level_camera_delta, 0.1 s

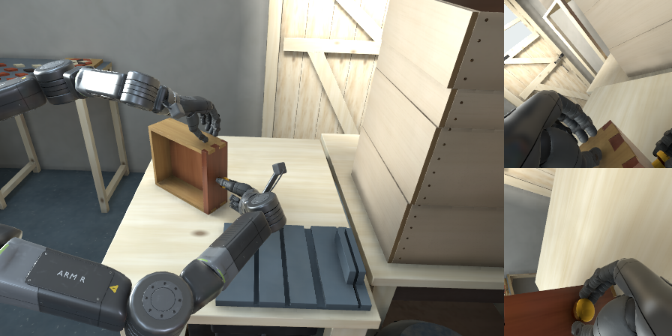R -50 541 788, -79 0 61, 46 65 60, 30, tips 15 25 125, 23 69 125, 7 70 126, -9 39 58, -22 40 53. L -96 422 837, 26 94 23, -70 34 -62, 14, tips 15 -33 124, 21 -62 125, 4 -61 125, -13 -62 122, -28 -64 109. Base. Camera 642, 2 53 85, 100 -4 0

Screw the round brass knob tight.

R501500500545501465501t500500500i500500500m500499499r500500503l501499504 L500505500500500501506t499505501i500500500m500500500r500500500 B500500500
